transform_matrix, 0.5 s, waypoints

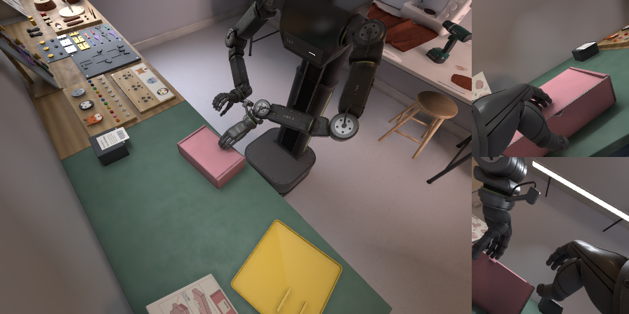R 462 -120 886, 91 20 -37, 37 2 93, 35, tips 13 16 104, 18 63 105, 4 63 105, -11 64 102, -23 66 92. L 533 11 858, 25 -24 -94, -96 1 -26, 66, tips 13 0 104, 18 -78 105, 3 -79 106, -11 -78 102, -23 -80 90. Base. Camera 935 465 1629, -40 -40 -83, -74 67 4
right matrix: -0.195 0.372 0.907 0.462 0.979 0.023 0.201 -0.120 0.054 0.928 -0.369 0.886; gripper: 0.035; thumb: 0.013 0.016 0.104; index: 0.018 0.063 0.105; middle: 0.004 0.063 0.105; ring: -0.011 0.064 0.102; little: -0.023 0.066 0.092
left matrix: -0.069 -0.965 0.255 0.533 -0.970 0.005 -0.244 0.011 0.234 -0.264 -0.936 0.858; gripper: 0.066; thumb: 0.013 0.000 0.104; index: 0.018 -0.078 0.105; middle: 0.003 -0.079 0.106; ring: -0.011 -0.078 0.102; little: -0.023 -0.080 0.090
base: 0.000 0.000 0.000

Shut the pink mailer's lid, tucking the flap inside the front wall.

right matrix: -0.195 0.372 0.907 0.463 0.979 0.023 0.201 -0.120 0.054 0.928 -0.369 0.886; thumb: 0.013 0.015 0.104
left matrix: -0.072 -0.966 0.248 0.529 -0.969 0.009 -0.246 0.012 0.235 -0.258 -0.937 0.883; gripper: 0.043; thumb: 0.013 -0.013 0.104; index: 0.018 -0.066 0.105; middle: 0.003 -0.066 0.105; ring: -0.011 -0.067 0.102; little: -0.023 -0.069 0.092
